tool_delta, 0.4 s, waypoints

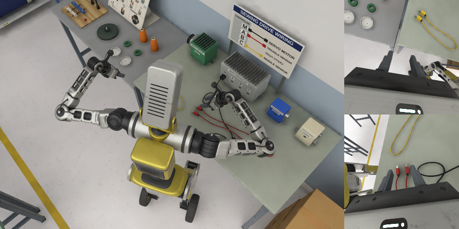R 106 1344 830, -63 72 30, 49 8 87, 46. L -366 1270 996, 36 85 38, 72 1 -70, 46. Base. Camera 1451, -5 87 49, 100 5 0

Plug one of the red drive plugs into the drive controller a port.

R486508551487483503500 L500500500500500500500
